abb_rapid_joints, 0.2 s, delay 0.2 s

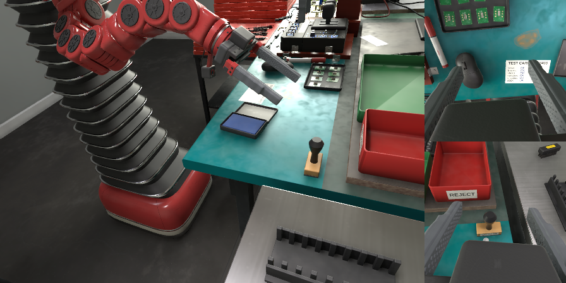R joints -6 6 27 27 31 -22 31, 735 -285 188, 85 -15 -50, -17 -99 0, 80. L joints 17 34 -17 0 6 -34 18, 707 84 216, 0 0 -100, 0 -100 0, 80. Torso joints 674. Camera 832 -756 450, -39 68 -62, 91 40 -13
T_ROB_R: MoveAbsJ [-5.7,6.4,27.4,27.0,31.3,-22.1,30.5], vmax, fine, tool0;
T_ROB_R: g_MoveTo 80.0;
T_ROB_L: MoveAbsJ [17.2,33.7,-17.1,0.4,6.3,-33.6,17.6], vmax, fine, tool0;
T_ROB_L: g_MoveTo 80.0;
Set_torso [674.4];

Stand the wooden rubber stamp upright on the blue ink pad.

T_ROB_R: MoveAbsJ [-6.1,6.3,27.4,26.8,30.9,-21.8,30.7], vmax, fine, tool0;
T_ROB_L: MoveAbsJ [17.3,33.6,-17.1,0.3,6.1,-33.4,17.6], vmax, fine, tool0;
Set_torso [629.1];
